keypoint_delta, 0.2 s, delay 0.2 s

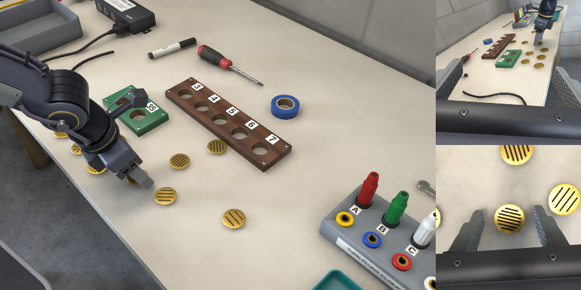R -161 577 492, 29 93 21, 60 0 -80, 60. L -593 394 826, 91 7 -42, -42 30 -86, 110. Camera 1398, -1 72 69, 100 2 0

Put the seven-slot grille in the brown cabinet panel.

R501504500518499476483499525 L500500500499500499499499499
